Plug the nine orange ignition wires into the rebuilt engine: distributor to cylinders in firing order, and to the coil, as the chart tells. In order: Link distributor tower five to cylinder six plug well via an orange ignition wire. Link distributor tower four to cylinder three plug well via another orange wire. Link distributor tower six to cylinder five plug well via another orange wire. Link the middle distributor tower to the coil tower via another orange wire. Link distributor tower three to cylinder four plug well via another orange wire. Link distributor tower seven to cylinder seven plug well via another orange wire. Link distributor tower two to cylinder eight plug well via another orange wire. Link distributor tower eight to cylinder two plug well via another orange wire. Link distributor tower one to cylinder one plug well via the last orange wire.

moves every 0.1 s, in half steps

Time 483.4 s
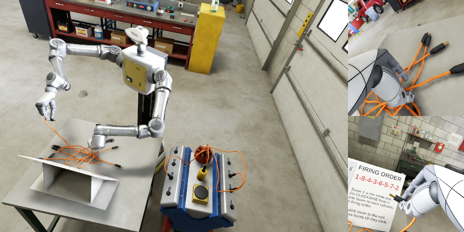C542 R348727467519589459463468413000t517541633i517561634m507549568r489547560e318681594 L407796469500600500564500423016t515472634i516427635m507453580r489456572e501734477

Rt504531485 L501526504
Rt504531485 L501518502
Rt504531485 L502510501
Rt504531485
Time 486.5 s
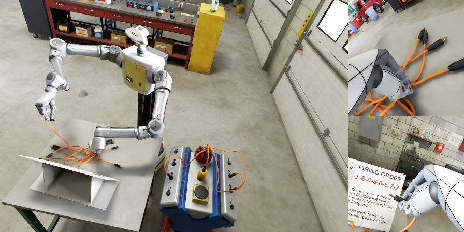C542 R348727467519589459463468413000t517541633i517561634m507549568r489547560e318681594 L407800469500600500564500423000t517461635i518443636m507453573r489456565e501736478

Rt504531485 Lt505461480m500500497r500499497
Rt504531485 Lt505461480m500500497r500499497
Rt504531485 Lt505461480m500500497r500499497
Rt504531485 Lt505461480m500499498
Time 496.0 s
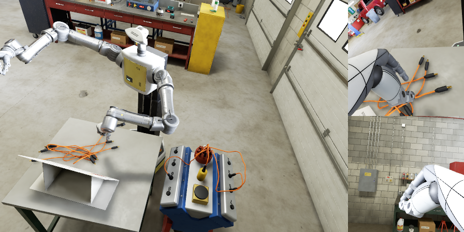C542 R295669484538554424465433435000t517543633i519556635m507547573r489545565e317662620 L423763475500600500564500423016t515472635i516427636m507453580r489457571e520717474

hold
Rt500503499
hold
R503506497501502502500
R505532480505504503500
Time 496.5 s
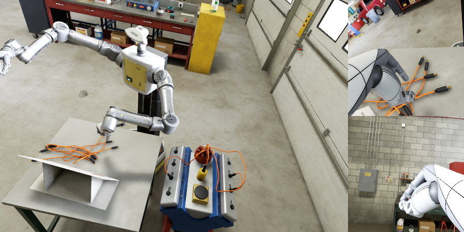C542 R295669484537554424465433435000t517543633i519556635m507547573r489545565e317663620 L423763475500600500564500423016t515472635i516427636m507453580r489457571e520717474

R507572455511508503500
R512614435518512506500
R519656429526516506500
R530690434534514505500
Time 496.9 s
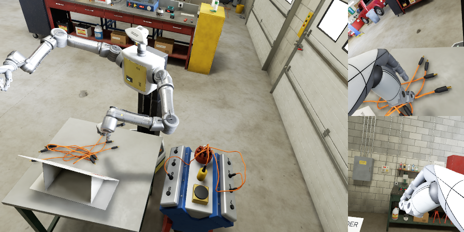C542 R297692472530564429462440430000t517543633i519556635m507547573r489545565e315673610 L423763475500600500564500423016t515472635i516427636m507453580r489457571e520717474

R545714451540510504500e496612435
R559720472544506501500e499624442
R571710496545498499500i500497499e505624457 Le494504500
R569674511541494498500e510606466
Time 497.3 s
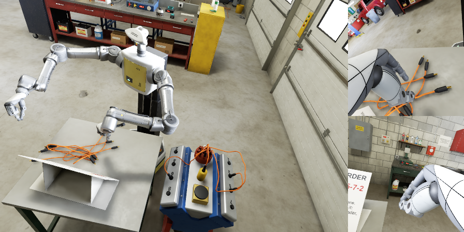C542 R307737466527583450460463416000t517543633i518556635m507547573r489545565e314697601 L423763475500600500564500423016t515472635i516427636m507453580r489457571e520718474

R560632517532492498500e512582474
R543584516520494499500e510552483
R523536510510496499500e507526486
R510508506e504506493
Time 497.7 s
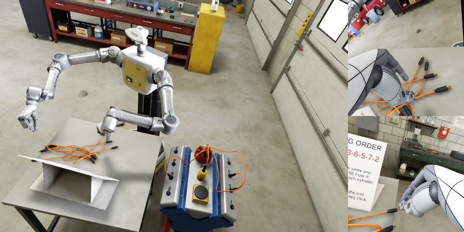C542 R316757469530589466463477410000t517543633i518556635m507547573r489545565e316709598 L423763475500600500564500423016t515472635i516427636m507453580r489457571e520718474

R503498503
hold
hold
hold
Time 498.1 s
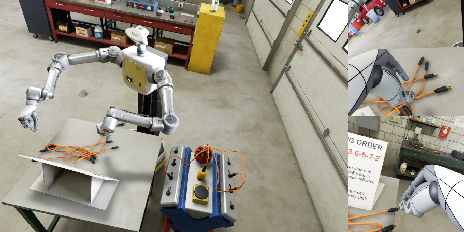C542 R316757469530589466464478410000t517543633i518556635m507547573r489545565e316709598 L423763475500600500564500423016t515472635i516427636m507453580r489457571e520718474

R511496510504500501500t500502500 L497498503500494500500t500499500i500501500
R522492519509500502500t499496501i499504501m500500502r500499502 L492498502502488501500
R536486534516500504500t498488501i499514501m500500505r500499505 L484498502502478501500
R549484545522500507500t497484500i498521501m500500506r500499506 L478498504504470501500
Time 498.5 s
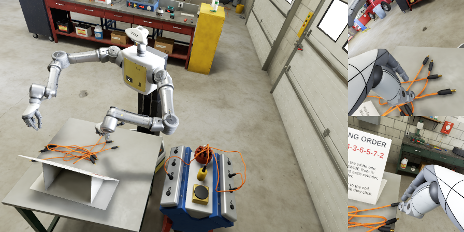C542 R321756474527592474464484408003t516536634i517563636m507547577r489544568e315707600 L420763475500600502573501431015t515471635i517428636m507453580r489457571e521718474

R556482549527500508500i499516500m500500502 L474498505504464501500
R554482548526500506500m500500502 L474500503505462503500e504502501
R543488538522500505500 L473500501505460503500
R530492527516500504500 L471498501505460503500
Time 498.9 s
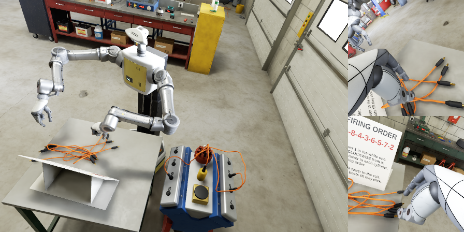C542 R330754484523597488464497407019t515526634i517576636m507547580r489544571e314700602 L414763475498600506589504454015t515471635i517428636m507453580r489457571e521718474

R516496514509500502500 L472498503505462503500
L472500503505462503500
L472500503505460503500
L472498503503460503500
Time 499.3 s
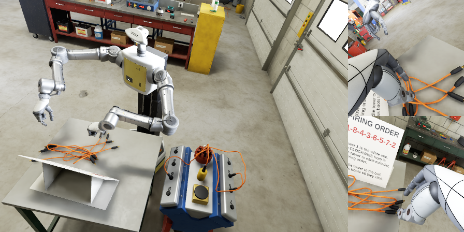C542 R331754485522597491463500407020t515526634i517576636m507547580r489544571e314699602 L408763475495599509598506480015t515471635i517428636m507453580r489457571e521720474

L472498503503462503500
L472498503505462503500
L472500503505460503500
L472500505505460503500
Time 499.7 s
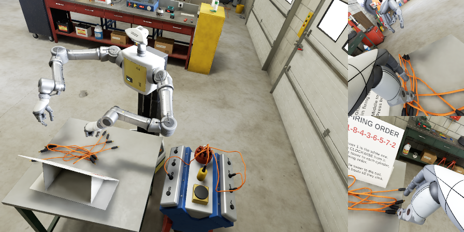C542 R331754485523597491464500407020t515526634i517576636m507547580r489544571e314699602 L401763475491599511599508508015t515471635i517428636m507453580r489457571e519725475

L472500505503462503500
L472500503503462503500
L474500503504462501500
L472498505504462501500
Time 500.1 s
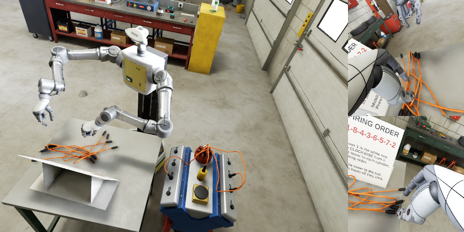C542 R331754485523597491464500407020t515526634i517576636m507547580r489544571e314699602 L395764475487598512593508535015t515471635i517428636m507453580r489457571e514731476

L472498505504462501500
L472500503505460503500
L474500503505460503500
L472500505504462501500
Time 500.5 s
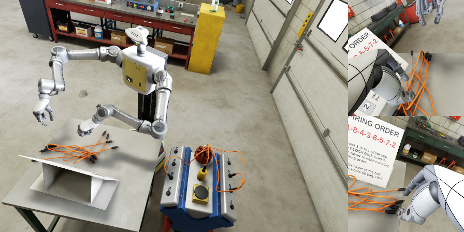C542 R331754485523597491464500407020t515526634i517576636m507547580r489544571e314699602 L389764476482598512580507560015t515471635i517428636m507453580r489457571e506738479

L472500505504462501500
L472500503502462501500
L474500505502462501500
L476500504504466501500
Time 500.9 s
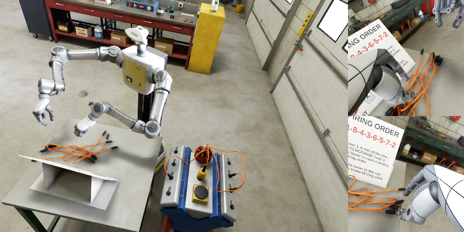C542 R331754485523597491464500407020t515526634i517576636m507547580r489544571e314699602 L383764476478597510560505580015t515471635i517428636m507453580r489457571e496743481

L483500505502474499500
L488498503502482499500
hold
hold
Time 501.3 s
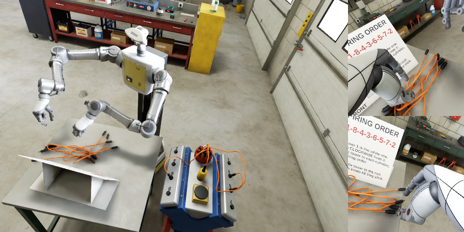C542 R331754485523597491464500407020t515526634i517576636m507547580r489544571e314699602 L380764476477597509551504586015t515471635i517428636m507453580r489457571e489744483

hold
hold
B500499501
B501491509
B504477523
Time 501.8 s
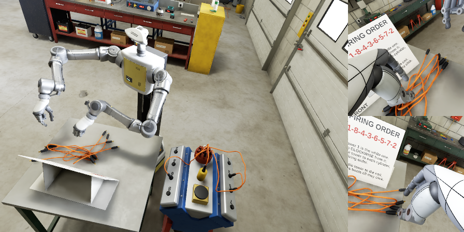C542 R332753483522597491465500406020t515526634i517576636m507547580r489544571e313699601 L381764475477597509550504587015t515471635i517428636m507453580r489457571e490744484

R499498502 B507462539
B508451550
B509447554
B509449551
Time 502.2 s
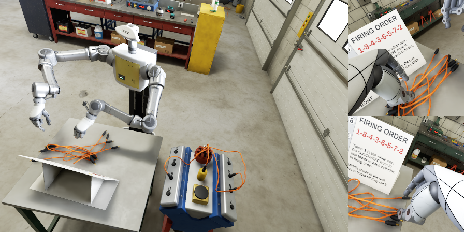C542 R332754473524597494479500402020t515526634i517576636m507547580r489544571e299699588 L382764473476597505537504593015t515471635i517428636m507453580r489457571e489744495

B508458542
B505472529
B502488513
hold
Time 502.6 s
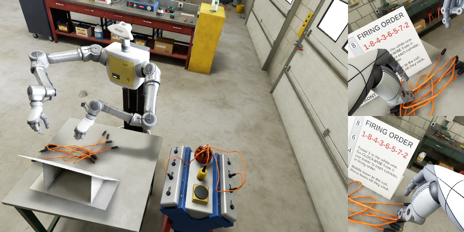C542 R333754468524597496486500401020t515526634i517576636m507547580r489544571e291699578 L383764470476597504531504595015t515471635i517428636m507453580r489457571e489744502

L507496502
R501496504500500500500
hold
hold
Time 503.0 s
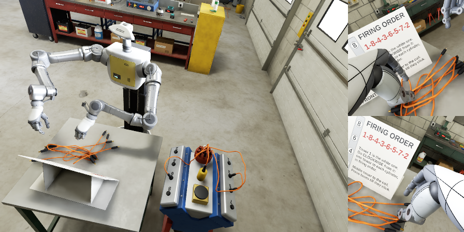C542 R334753468524597496486500401020t515526634i517576636m507547580r489544571e291699578 L384764471476597504531504595015t515471635i517428636m507453580r489457571e488744502

hold
hold
R505498503 L504498501t500499500
R504506501 L504506501t500498500i500501500
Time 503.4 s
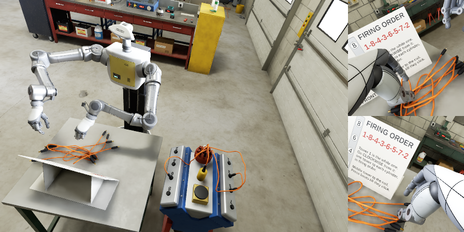C542 R334754468524597496486500401020t515526634i517576636m507547580r489544571e291699578 L384764471476597504531504595014t515471635i517428636m507453580r489457571e488744502

R504518501 L502518501t501491498i501509498m500500499r500500499
R506536500 L504536501t500498500i499502500m500500501r500500501
R508550498 L506550500t500495499i500504499r499500500
R510558497 L509560502t501489497i502510497m500500498r500500498
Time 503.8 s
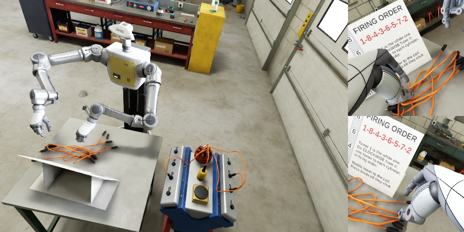C542 R334761468524597497486500401020t515526634i517576636m507547580r489544571e291703577 L384771470476597504531504595008t516466634i516432635m507453580r489457571e490748504

R510562499 L509562502t500502500i500499500m499500500r501500500
R508564500501498502500 L511562501498498501500r500500501
R508562500 L508560500e508524516
R508554500 L506552500
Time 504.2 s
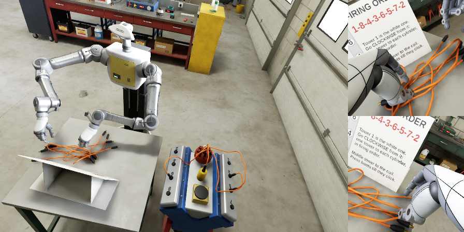C542 R336774467524597497487501401020t515526634i517576636m507547580r489544571e293711576 L386784470476597503530504595009t516467634i517432635m506453580r489457571e492754508

R506544500 L506546500
R504534501e509522494 L503536503
R502526501e507512494 L502528501
R501524502 L502522501
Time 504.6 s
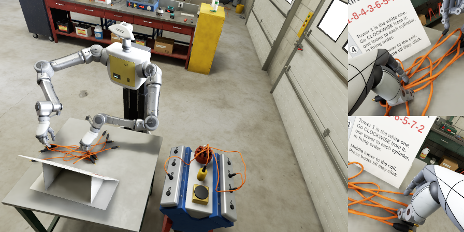C542 R336782467524597497486500401020t515526634i517576636m507547580r489544571e294716575 L386793470476597503530504595010t516468634i517432635m506453580r489456572e493758511

R502522501 L502518501
R502514501 L502514501
R502508501 L502510501
hold
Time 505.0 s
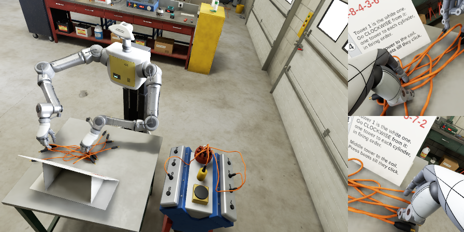C542 R336786467524597497486500401020t515526634i517576636m507547580r489544571e295718575 L386796470476597503530505595010t516468634i517432635m506453580r489456572e493759512

hold
hold
R501498502i500498500 L500498500
Rt501503501i500494500 L500500500t501497500i500502500
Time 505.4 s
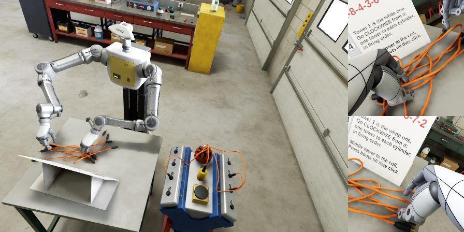C542 R336786467524597497486500401019t515526634i517576636m507547580r489544571e295718575 L386796470476597503530505595010t516468634i517432635m506453580r489456572e493759512

R499500502499500498500t501504501i500494500 L498500501t501496500i500503500
Ri500493499 L500500500
Rt501505500i500493500 L500500500t500497500i500503500
Rt501505500i500494500 Lt500497500i500503500
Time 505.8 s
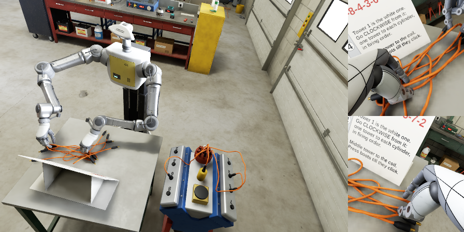C542 R336786467524597497486500401010t515531635i517567636m507547580r489544571e295719575 L386797470476597503530505595004t516464634i517435635m506453580r489456572e492759512

Rt501506500i500495500 Li500503500
Rt501505500i501494500 Lt500497500i500504500
Rt501505500i501494500 Lt500497500i500504500
Rt501505500i501494500 Lt500497500i500504500
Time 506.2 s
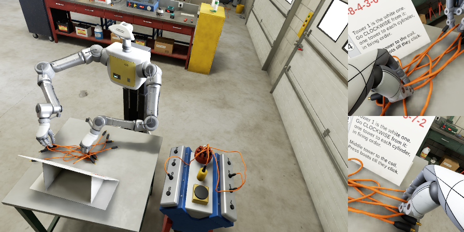C542 R336786467524597497486500401000t516538635i518560636m507547580r489544571e295719575 L386797470476597503530505595000t517460634i517439635m506453580r489456572e492759512

Rt501505500i501494499 Lt501497500i501505500
Rt501505500i501494499 Lt501497500i501505500
Rt501507499i501493498 Lt501497501i501505500
Rt501507499 Lt501497501i501505499
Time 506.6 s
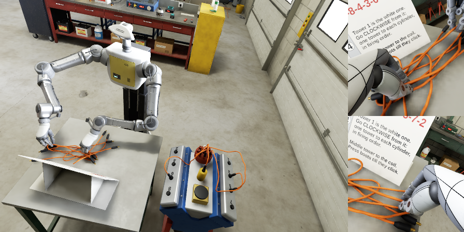C542 R336786467524597497486500401000t517540635i518558636m507547580r489544571e295719575 L386797470476597503530505595000t517457634i518442636m506453580r489456572e492760512

Rt501508497i501491497 Lt501496500i501506498
Rt503522492i504477491m500500498r500500498 Lt501493499
Rt504534484i507465482m500500496r500500497 Lt501490497i501508497r500500499
Rt505538481i508463479r500500497 Lt502478491i503521491m501500497r500500497
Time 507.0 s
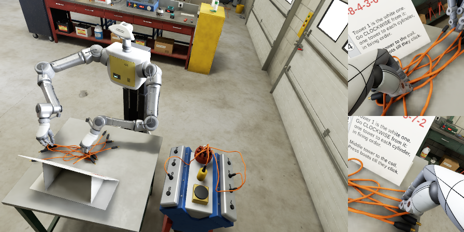C542 R336786467524597497486500401000t517541635i518555635m507547577r489544569e295719575 L386797470476597503530505595000t518455635i518444636m506453580r489456571e492760512

Rt505539480i508464479m500500497r500500497 Lt504467483i506533482
Rt505538480m500500497r500500497 Lt505464480i507536479m500500496r500500497
Rt505538481m500500497r500500497 Lt504465481m500500497r500500497
Rt505538481m500500497r500500497 Lt505465481m500500497r500500497
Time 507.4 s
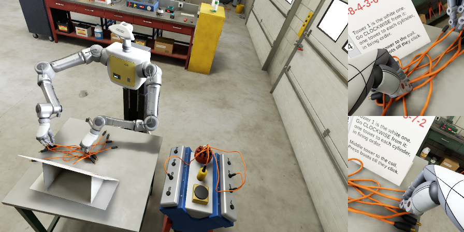C542 R336786467524597497486500401000t517542635i518554635m507547573r489544565e295719575 L386797470476597503530505595000t518454634i518445635m507453575r489456567e492760512

Rt505537481m500500497r500501497 L502496501t504465481i507535480m500500497r500500497
Rt505537481m500500497r500501497 L504492501t504464481m500500497r500499497
Rt505537481m500500497r500501497 L508484500t504464481m500500497r500499497
Rt505537481m500500497r500501498 L512476497t504464481m500500497r500499497
